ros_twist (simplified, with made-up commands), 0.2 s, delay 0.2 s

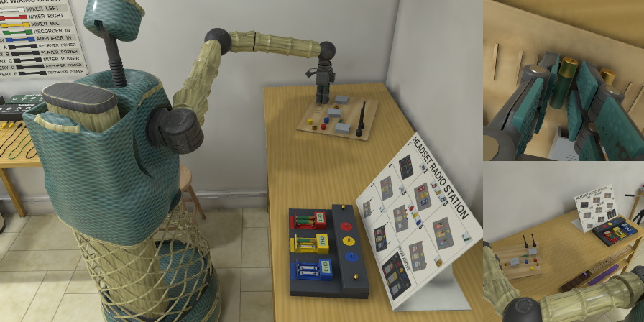R 822 -483 32, 0 0 -100, 100 10 0, 20. Base. Camera -880 -1000 901, 71 41 -57, 47 -88 -5

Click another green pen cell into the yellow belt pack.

twist: {linear: {x: 0.000, y: 0.000, z: 0.000}, angular: {x: 0.00, y: 0.00, z: 0.00}}
gripper: {position: 0.008}
cmd_vel: {linear: {x: 0.000, y: 0.000}, angular: {z: 0.00}}
